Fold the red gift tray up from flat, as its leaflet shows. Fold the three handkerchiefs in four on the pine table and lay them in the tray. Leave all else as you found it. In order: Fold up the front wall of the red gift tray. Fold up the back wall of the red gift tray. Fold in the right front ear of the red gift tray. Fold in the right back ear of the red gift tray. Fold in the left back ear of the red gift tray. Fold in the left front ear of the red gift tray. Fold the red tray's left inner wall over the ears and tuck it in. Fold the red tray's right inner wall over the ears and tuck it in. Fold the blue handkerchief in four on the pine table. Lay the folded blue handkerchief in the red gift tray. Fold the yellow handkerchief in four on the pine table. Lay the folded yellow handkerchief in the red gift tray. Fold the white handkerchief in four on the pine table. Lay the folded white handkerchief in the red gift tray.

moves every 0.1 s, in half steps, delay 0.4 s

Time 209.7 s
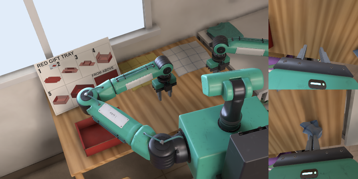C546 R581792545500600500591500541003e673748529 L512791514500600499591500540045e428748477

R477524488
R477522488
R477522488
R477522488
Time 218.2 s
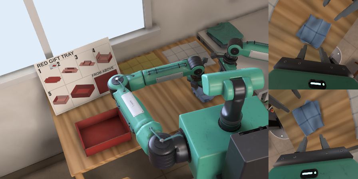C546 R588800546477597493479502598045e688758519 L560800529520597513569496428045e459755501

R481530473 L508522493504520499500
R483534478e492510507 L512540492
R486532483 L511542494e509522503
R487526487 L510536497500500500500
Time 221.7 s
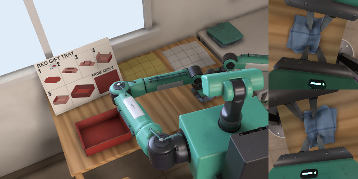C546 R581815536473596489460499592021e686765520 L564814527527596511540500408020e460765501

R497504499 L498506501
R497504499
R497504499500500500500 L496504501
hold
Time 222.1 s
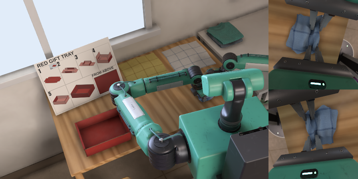C546 R581815537473596489460499591007e686765520 L564815528527596511540500408007e460765501

R498504501 L496504501
hold
hold
L498504501
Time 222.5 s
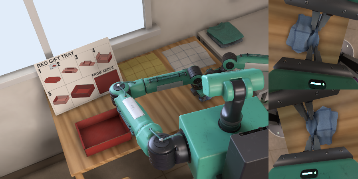C546 R581815537473596489460500591006e685765521 L564815528527596511540500408006e459765501

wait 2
L497502499
R500498500 L498496501
R498488501 L498488501
R498476501 L496474501502500499500
R498464501 L496464501
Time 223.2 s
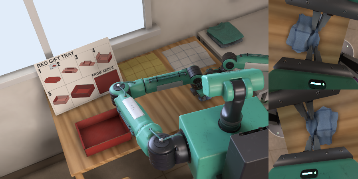C546 R580815537473596489459500591006e685765521 L564815529527596511540499408006e459765501

R496454506500500500495 L496456506502498499495
R493450511 L493450511
R494450513 L490448516
R492448515 L490448516
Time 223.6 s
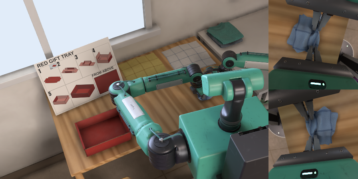C546 R580812538473596488460500591006e685764521 L563812529527596512540500408005e459764501

R490448514 L490450516
R488448516e483474514 L488450514e499470498
R486450515 L486450515
R486450515 L484450516
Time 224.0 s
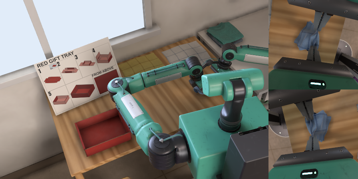C546 R579801540473596488460500591002e683760523 L562801532527595512541500409002e459759501

R484452516 L482452514
R480452515 L479452513
R476452512 L476454512
R475454508 L473454509
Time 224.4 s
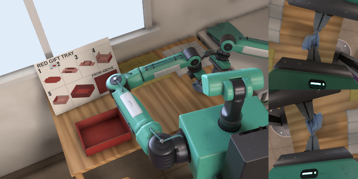C546 R577790544473596488459500591002e680755525 L560790536527596512541500409002e458753501

R476460504 L474460504
R477468501 L477468499
R483476499 L482476497
R489482497 L487484498
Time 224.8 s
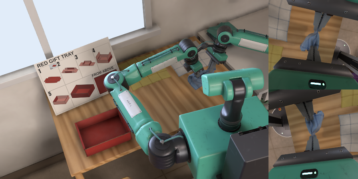C546 R572780547473596488460500591002e674751529 L555780540527596512541500409002e457748500

R496490499 L493492498
Re496496501 L497496499
R499498498
hold
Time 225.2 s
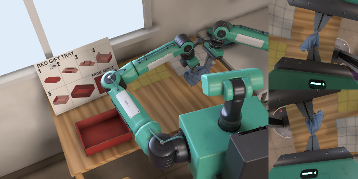C546 R568774548473596488459500591002e669748531 L551774540527595513541501409002e454745498

hold
hold
hold
B500500502
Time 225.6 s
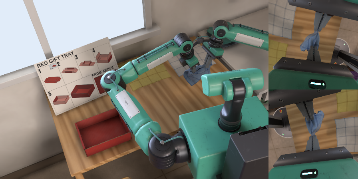C546 R567773548473596488460500591002e668747532 L550773540527596512541500409002e454744498

B500500511
B500500528
B500500544
B500500555
B500500561
B500500560
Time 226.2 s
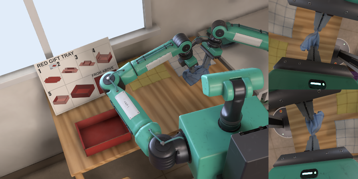C546 R564773548473596487457500590002e667747533 L548773540526596513543501410002e453744496

B500500553
B500500540
B500500523
hold
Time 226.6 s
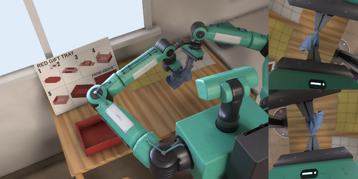C546 R540773545476596483443500582002e646747547 L525773534524595517558500418002e440744477

hold
R502498499
hold
hold
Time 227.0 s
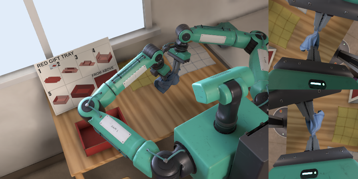C546 R527773541478596481435500576002e628747555 L513773529522595520566500424002e433745461

hold
hold
hold
hold
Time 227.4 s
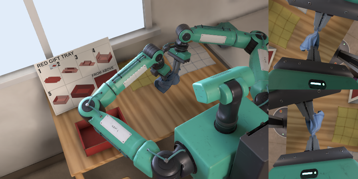C546 R527773541478596481435500576002e628747555 L513773529522596520565500424002e433744461

hold
R504502501500502500500 L503502501500502500500
R508506504500504500500 L506508506500504500500
R513510508500506500500 L510514511498506501500
R519514513502508499500 L514516517498508501500
R522520516502512499500 L517520522500512500500
R524524517500514500500 L519524525502514499500
R527526519500514500500 L521528525502514499500
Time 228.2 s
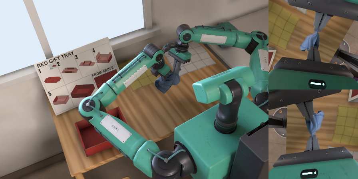C546 R528774542478596481436500577002e629747555 L514774530522596519564500423002e434745462

R526528517500514500500 L520528523500514500500
R524530509500514500500 L518532515501514502500
R521534500502514499500 L515536508501514502500
R517536486502514499500 L511536494500514500500
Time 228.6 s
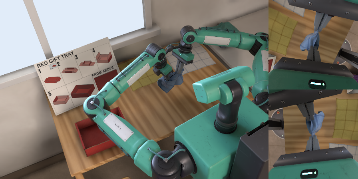C546 R532779546476596483443500582002e635750554 L517779535524596517557500418002e438748466

R512536477500510500500 L505536484500512500500
R508534472500508500500e515510495 L503536476502508499500
R507532468500506500500 L503536472500506500500
R506532467499504498500 L504534467500504500500e488514489
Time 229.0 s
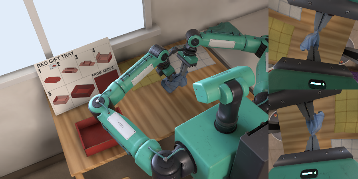C546 R538786548474596486452500588002e642753552 L522786540525596514548500412002e442752470

R508532466499504498500 L504534467500502500500e485514486
R508532466 L504532467500502500500
R508530466 L505532465
R507530464 L507532464
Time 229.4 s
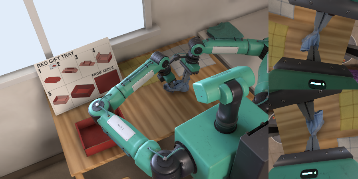C546 R540794543473596488458500591002e646756551 L523795536527596512542500409002e440758468

R507530464 L505532465
R507530464 L505530465
R510530465 L507530464
R509526470 L507528468
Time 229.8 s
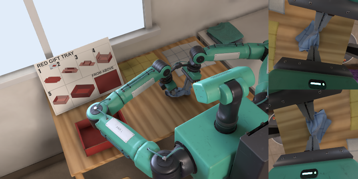C546 R541802536474596488460500591002e648759550 L525802529527596512540500408002e437761466

R507522475 L504522473
R504516480 L502514480
R503508484500500500512 L501510485500500500513
R503504491 L501506489
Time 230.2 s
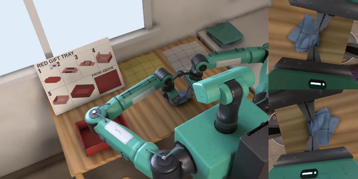C546 R543809529474596488460500591002e649762550 L526809521527596512540500409002e436766463

R502500493500500500517 L503500491500500500516
R503498491 L503498491
R504498486500500500510 L505498488500500500510
R504498486 L504498486
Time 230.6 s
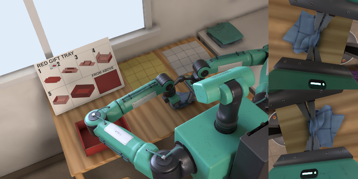C546 R544813524474596488460500591013e650764549 L527813517527595512541500409013e434768461

R504498486 L506496486
R506494486 L506494486
R506490486e500490500 L505490488
R505484490 L503488491
